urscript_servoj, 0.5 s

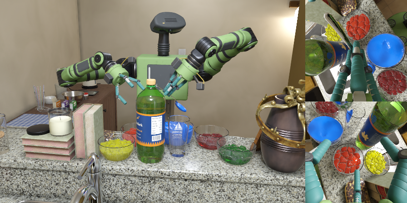R joints 72 65 -50 133 -91 57 -40, 445 -92 216, 46 70 -55, 75 3 66, 102. L joints 136 36 -126 96 -22 58 116, 465 45 232, -3 -62 -78, -99 13 -6, 13. Torso joints 872. Camera 1544 96 491, -96 -10 -27, -10 99 1
servoj([1.2572, 1.1277, -0.8748, 2.3216, -1.5813, 0.9905, -0.6930]) # right
rq_move(1) # right
servoj([2.3679, 0.6226, -2.2037, 1.6746, -0.3921, 1.0157, 2.0202]) # left
rq_move(221) # left
set_torso([0.872])

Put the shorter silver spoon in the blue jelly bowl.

servoj([1.1591, 1.3212, -0.7804, 2.2187, -1.2145, 0.9669, -1.1418]) # right
servoj([2.4031, 0.4649, -2.2464, 1.8448, -0.5119, 0.9411, 2.1569]) # left
rq_move(255) # left
